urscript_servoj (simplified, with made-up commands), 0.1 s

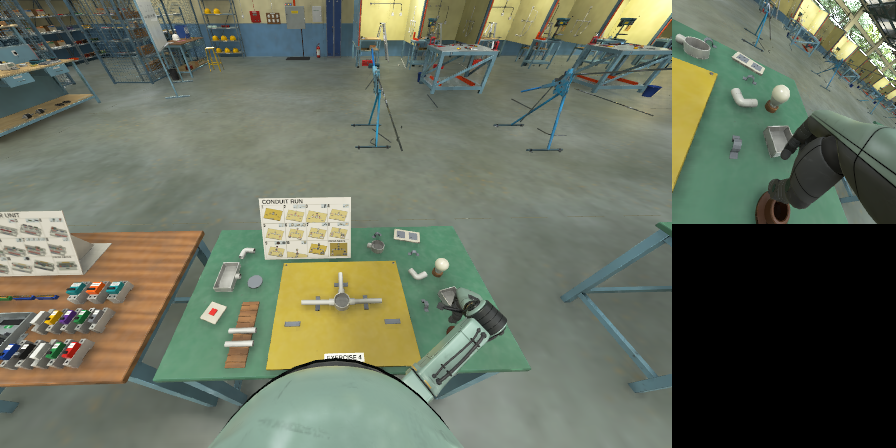R joints 55 14 94 15 -75 -25, 466 -432 79, -1 0 -100, 87 -50 -1, 22, tips 19 27 149, 20 84 150, 8 53 89, -13 48 80. Torso joints 780. Base. Head 0 45. Camera 111 0 891, 71 0 -71, 0 -100 0
servoj([0.9621, 0.2511, 1.6384, 0.2653, -1.3065, -0.4331])
rq_move(207)
set_thumb([0.019, 0.027, 0.149])
set_index([0.020, 0.084, 0.150])
set_middle([0.008, 0.053, 0.089])
set_ring([-0.013, 0.048, 0.080])
set_torso([0.780])
set_base([0.000, 0.000, 0.0000])
set_head([-0.0009, 0.7842])

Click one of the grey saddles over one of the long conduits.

servoj([1.0202, 0.3420, 1.5012, 0.2694, -1.2572, -0.4559])
rq_move(208)
set_thumb([0.020, 0.028, 0.149])
set_index([0.019, 0.084, 0.150])
set_middle([0.007, 0.053, 0.089])
set_ring([-0.013, 0.049, 0.080])
